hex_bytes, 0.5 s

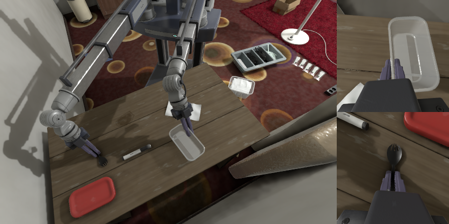R -374 682 195, 27 93 -26, -70 0 -71, 8. L 50 655 270, 28 82 -51, -82 -7 -57, 7. Camera 696, -6 86 50, 100 7 0

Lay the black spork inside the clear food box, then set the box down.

86E7FC6FF800800800E7C8A380D71A800800800EAC
